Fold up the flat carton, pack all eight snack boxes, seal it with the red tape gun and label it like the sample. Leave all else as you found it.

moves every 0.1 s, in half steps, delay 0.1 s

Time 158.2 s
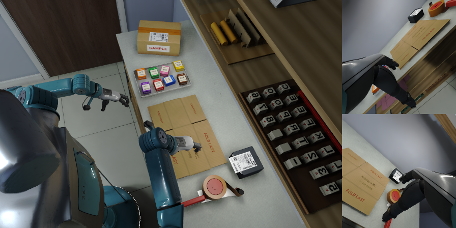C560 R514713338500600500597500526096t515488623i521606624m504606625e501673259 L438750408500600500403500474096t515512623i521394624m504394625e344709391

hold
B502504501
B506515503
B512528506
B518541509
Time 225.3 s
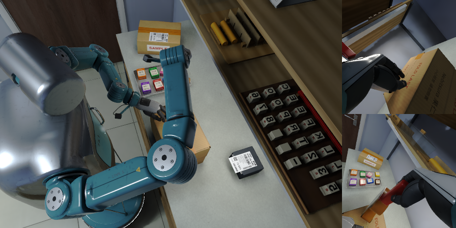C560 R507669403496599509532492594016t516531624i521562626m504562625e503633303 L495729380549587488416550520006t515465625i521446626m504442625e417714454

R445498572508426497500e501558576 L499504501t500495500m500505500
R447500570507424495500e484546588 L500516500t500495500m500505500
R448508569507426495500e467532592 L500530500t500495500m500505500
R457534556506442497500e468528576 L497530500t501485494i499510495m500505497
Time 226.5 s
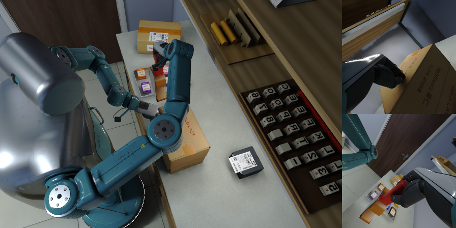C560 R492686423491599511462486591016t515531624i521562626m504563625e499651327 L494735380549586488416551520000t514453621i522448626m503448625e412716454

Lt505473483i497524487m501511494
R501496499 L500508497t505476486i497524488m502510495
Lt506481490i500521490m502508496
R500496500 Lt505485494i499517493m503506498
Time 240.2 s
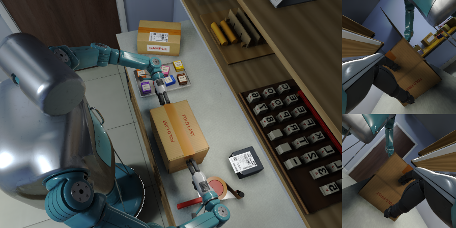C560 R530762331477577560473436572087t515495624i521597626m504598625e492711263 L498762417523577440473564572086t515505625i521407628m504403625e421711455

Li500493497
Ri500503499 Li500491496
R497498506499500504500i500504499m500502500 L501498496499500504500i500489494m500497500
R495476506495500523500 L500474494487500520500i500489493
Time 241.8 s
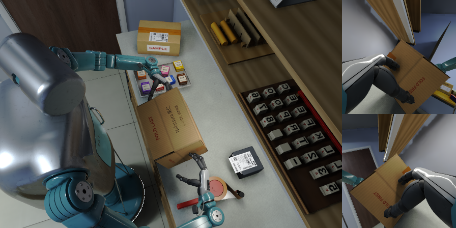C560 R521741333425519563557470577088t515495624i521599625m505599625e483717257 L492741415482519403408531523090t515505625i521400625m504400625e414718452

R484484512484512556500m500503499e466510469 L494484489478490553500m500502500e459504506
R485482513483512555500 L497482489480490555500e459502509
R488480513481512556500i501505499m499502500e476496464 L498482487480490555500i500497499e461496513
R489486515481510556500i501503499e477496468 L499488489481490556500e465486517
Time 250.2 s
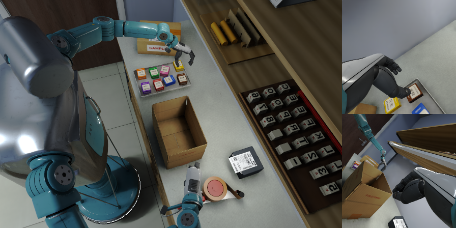C560 R525718321513582556518443580000t515540623i521551626m505549625e459689235 L525751478506597475403500475055t515488624i521418626m504418625e427693477

hold
hold
hold
hold
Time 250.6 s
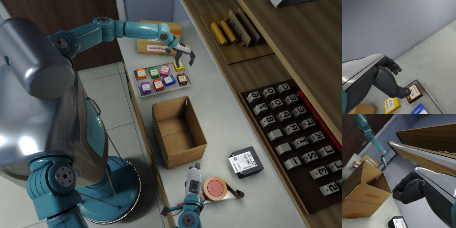C560 R526718321513582556518443580000t515540623i521551626m505549625e459689235 L525751478507597475403500474055t515488624i521418626m504418625e427693477

R500508500e497526506 L500508500e500518497
R500522503e492566515 L500524500e500546492
R501542501e490596520 L499544499e499570489
R501550499e490606526 L501550499e501576487
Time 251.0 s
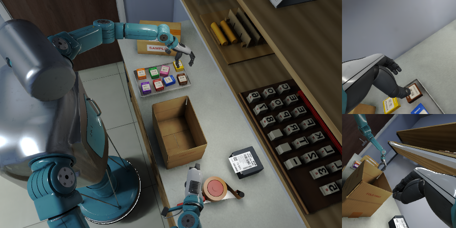C560 R525722321513582556518443580000t515540623i521551626m505549625e458701237 L525754478507597475403500474055t515488624i521418626m504418625e427701475

R501548499t500503500i500497499e490604529 L500548500e501574487
R500538500e493592529 L500538500e501566490
R497522500e496576526 L499522501e500554494
Ri499497499e498546520 Le500530494
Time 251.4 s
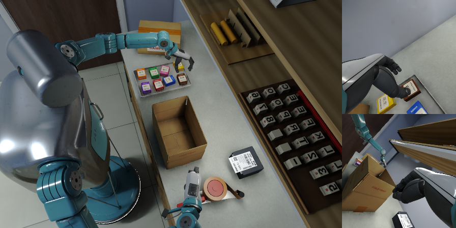C560 R526731321513582556518443580000t515540624i522551626m505549625e456720243 L525763478507597475403500474055t515488624i521418626m504418625e427715473

L500498500
R500498500
hold
hold
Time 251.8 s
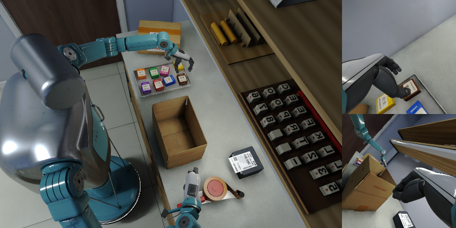C560 R525731320513582556518443580000t515541624i521551626m505549625e456722244 L525763478507597475403500474055t515488624i521418626m504418625e427716473

L499520501
L496536502
L496542502499498501500
L500538500
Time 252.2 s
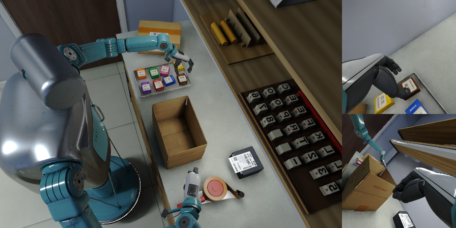C560 R525731320513582556518443580000t515541624i521551626m505549625e456722244 L524768478506597475403500474055t515488624i521418626m504418625e427718472

L500524500
hold
hold
hold
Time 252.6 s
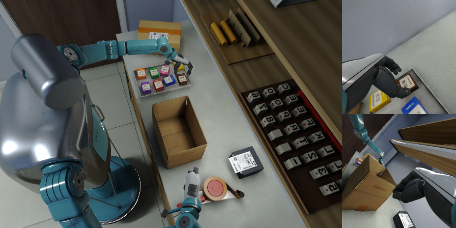C560 R525731321513582556518443580000t515541624i521551626m505549625e456722244 L524772478506597475404499474055t515488624i521418626m504418625e428719471

hold
L500520500
L500540500
L500544500
L501534501t500497500i500502500m500503500
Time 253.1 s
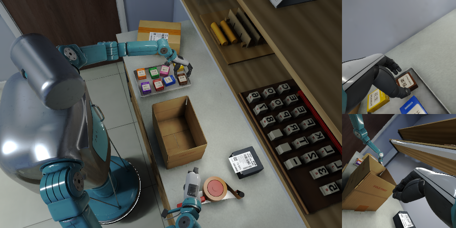C560 R526731320513582556518443580000t515541624i521551626m505549625e456722244 L524777478506597475404499474055t515488624i521418626m504418625e429721469

Ri500498499 L500524500t500494500i500504500m500505500
L501514501i500505500m500505500
L501508501t500495500i500505500m500505500
L503504500t500496500i500506500m500505500
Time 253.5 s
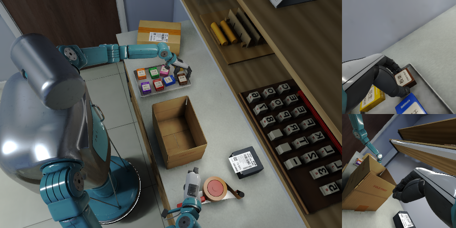C560 R525731320513582556518443580000t515541624i521551626m505549625e456722244 L525782478506597475404499474047t516484625i521422626m504422625e430722467

Lt499501500i500503500m500499500
Lt500497499i500502499m500500499
Lt500492499i500504499m500501499
Ri500497499 Lt501488499i500506499m500502500
Lt500489499
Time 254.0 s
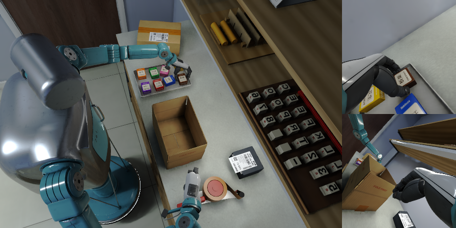C560 R525731320513582556518443580000t515541624i522551626m505549625e456722244 L525782478506597475404500474044t516483624i521424625m504424625e430722467

Lt500489499i500507499m500504500
L500492500
Ri499497499 L500446497
L497396489
L484380461499502504500
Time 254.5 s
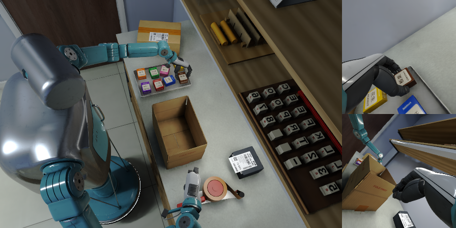C560 R526731321513582556518443580000t515541624i521551626m505549625e456722244 L525771477506597475404500474043t515483625i521424625m504424625e427719471

L470394429496502510500
L463412407496502513500
L458420397495502514500
L455424392495504514500
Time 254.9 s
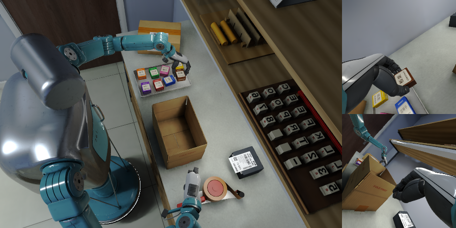C560 R526731321513582556518443580000t515541624i521551626m505549625e456722244 L517751460499596473404492475043t515483625i521425625m504424625e423715476

L455426392494504516500
L458426391494502516500
L460426390495502514500t502489498
L465432384495504514500e557488479
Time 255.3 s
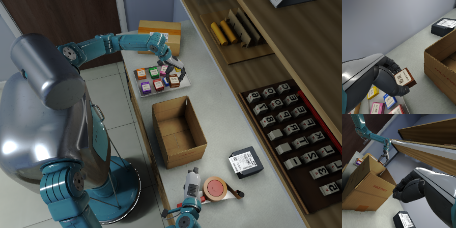C560 R526731321513582556518443580000t515541624i521551626m505549625e456722244 L508736437489595470405481476043t515483625i521425625m504424625e428713475

L477440379495504514500
L500458373495502512500
L519478366496502507500
L533492365497502506500
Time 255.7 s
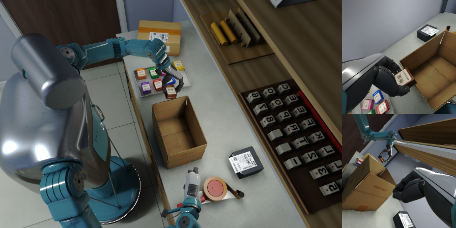C560 R526731321513582555518443580000t515541624i521551626m505549625e456722244 L506727411481593468406473478043t516482624i521424625m504424625e445712464

L541496366499502504500
L542498368499500504500
L539502368497500503500e564482404
L538512369497502503500e556462418
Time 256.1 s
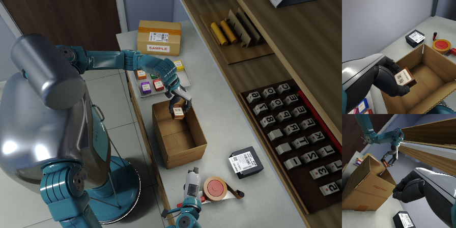C560 R526731320513582555518443580000t515541624i521551626m505549625e456722244 L515726383477592467407470479043t516482624i521424625m504424625e462710443

L537528379e548448436
L529570415499500501500e524476459
L518610454e496524478
L508634485e478556491
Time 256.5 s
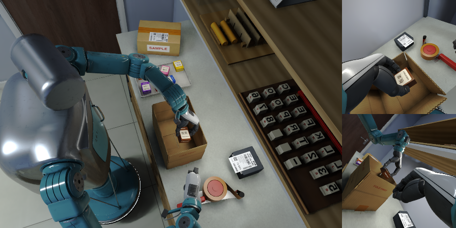C560 R526731320513582556518443580000t515541624i521551626m505549625e456722244 L521740364475591468407468480043t516482624i521424625m504424625e467706432

L503636497e471562496
L500630503t500490498e470556497
L499616501e474546493
L499594501
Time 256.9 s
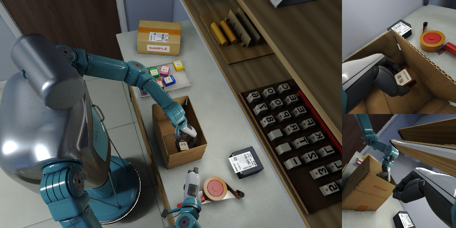C560 R526731320513582556518443580000t515541624i521551626m505549625e456722244 L521766363475591467407468480043t516482624i521424625m504424625e462717431

L499572501
L500550503
L499536501t500492499i500505499m500503499
L500518500t500497500i500502500m500501500
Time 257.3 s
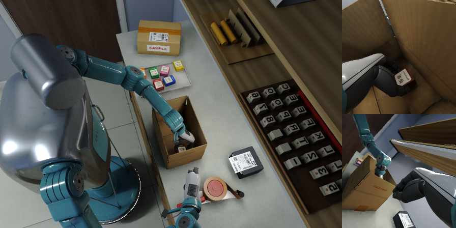C560 R526731320513582556518443580000t515541624i521551626m505549625e456722244 L521778363476591467407468480043t516482624i521424625m504424625e459721429

Lt500501500i500499500m500499500
Lt500501500i500499500m500498500
L500500500t500502500i500498500m500498500
Lt500502500i500498500m500497500
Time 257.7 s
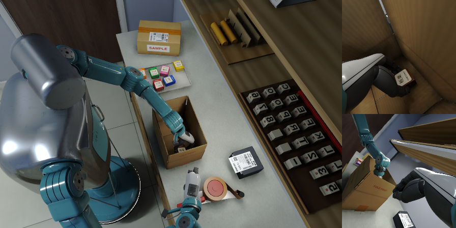C560 R526731320513582556518443580000t515541624i521551626m505549625e456722244 L521779363476591467407468480047t516484624i521423625m504422625e459722428

Lt500505500i500495500m500495500
hold
hold
Lt499501500
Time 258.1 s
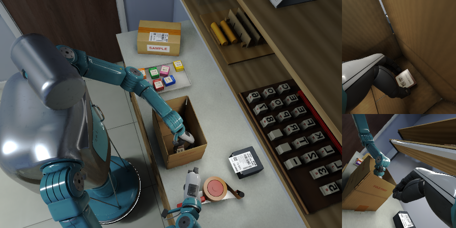C560 R526731321513582556518443580000t515541624i521551626m505549625e456722244 L521779363476591467407468480056t516489624i521418625m504418625e459722428

L500490500
L500440500
L500386500
L500358500e529444521
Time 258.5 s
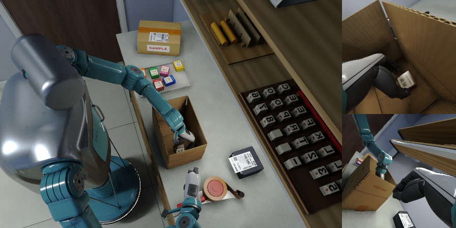C560 R526731321513582556518443580000t515541624i521551626m505549625e456722244 L521767363476591467407468480057t515489624i521418625m504417625e461718431

L499356501e532436516
L498356509e529436516
L493366526e521440522
L480402566503500500500
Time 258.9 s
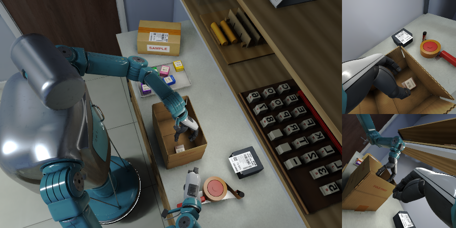C560 R526731320513582556518443580000t515541624i521551626m505549625e456722244 L520738366476591467407469480057t515489624i521418625m504417625e467705435

L467442605504500498500
L459476631506500497500
L458494638506502497500
L457502639504502498500
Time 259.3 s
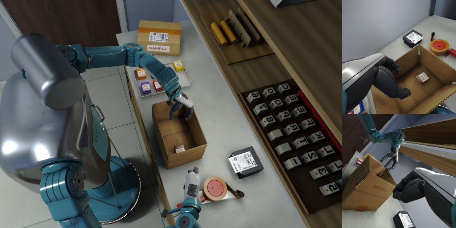C560 R525731321513582556518443580000t515541624i521551626m505549625e456722244 L513730391479593470406472479057t515489624i521418625m504417625e458704455

L455504638504502498500e413494605
L453508638506500497500e403486598
L449514633507500495500
L442528626511502494500
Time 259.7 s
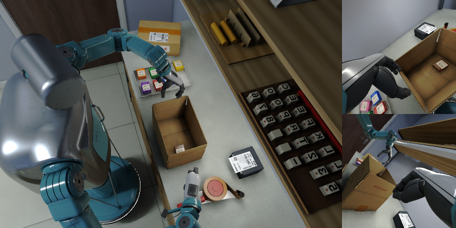C560 R526731321513582556518443580000t515541624i521551626m505549625e456722244 L503731419482595473405476479057t515489624i521418625m504417625e437702475

L436540620512502492500
Ri500498499 L433548618514502491500
L430550615514502491500
L429552614514502491500
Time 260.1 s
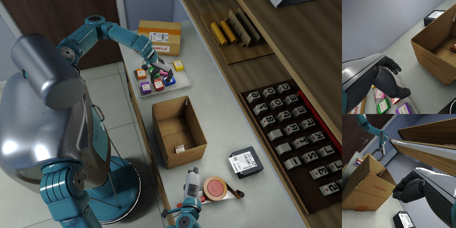C560 R525731321513582556518443580000t515541624i521551626m505549625e456722244 L489741445488598483404484478057t515489624i521418625m504417625e409696487

L430552615514502491500
Ri500497499 L430552615514502491500
L430550615515502489500
L431550611512502490500
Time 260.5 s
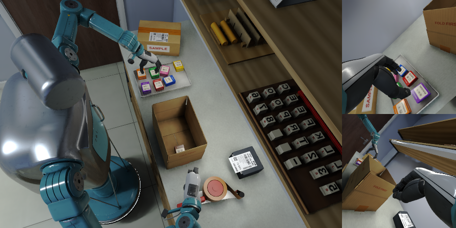C560 R525731320513582556518443580000t515541624i521551625m505549625e456722244 L474752469494600493403493479057t515489624i521418625m504417625e388677489

L440552602511500491500
L455560576510500492500
L472570545507500495500
L488568519
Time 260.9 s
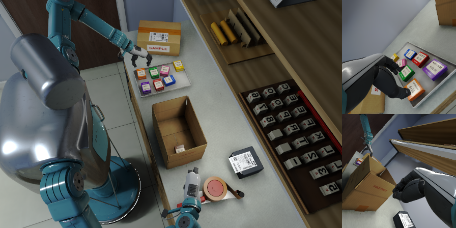C560 R525731320513582556518443580000t515541624i522551625m505549625e456722244 L464764486500600500402500479057t515489624i521418625m504417625e384672488

L499556504
L501532499500500500500
hold
hold
